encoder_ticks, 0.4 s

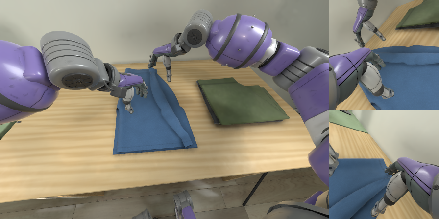R joints 107 56 -66 106 69 -58 27, 595 -168 96, 9 14 -99, 91 40 13, 96, tips 15 -12 123, 21 106 124, 4 106 125, -12 107 122. L joints 122 32 -85 120 65 -67 45, 468 -38 84, -1 0 -100, -68 73 0, 67, tips 15 -6 124, 21 -88 125, 4 -88 125, -13 -88 122. Torso joints 302. Base. Head -22 52. Camera 188 -28 376, 57 -23 -79, -37 -93 0
3264,2691,1293,3258,2831,1384,2361,96,15,-12,123,21,106,124,4,106,125,-12,107,122,3431,2416,1083,3411,2786,1291,2560,67,15,-6,124,21,-88,125,4,-88,125,-13,-88,122,302,0,0,2048,1798,2639

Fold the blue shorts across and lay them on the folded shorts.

3252,2690,1293,3341,2765,1314,2559,96,15,-12,123,21,106,125,4,106,126,-12,107,122,3424,2443,1084,3381,2749,1261,2622,67,15,-6,124,21,-87,125,4,-87,125,-13,-89,122,302,0,0,2048,1798,2639
